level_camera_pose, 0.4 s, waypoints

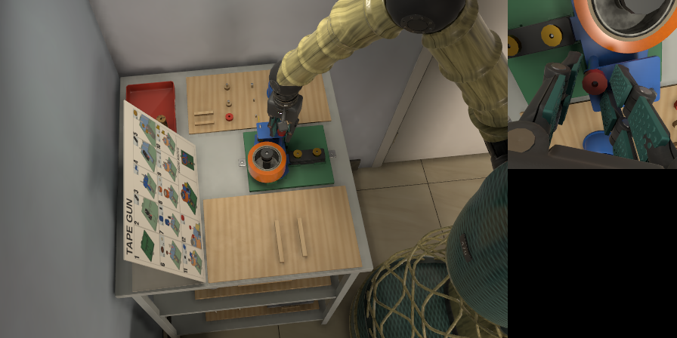R 70 1178 743, 0 100 0, -92 0 39, 33. Base. Camera 1286, -1 89 46, 100 1 0
R517795436500600500408500539033 B500500500

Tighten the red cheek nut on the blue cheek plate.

R517794435500600500411500454033
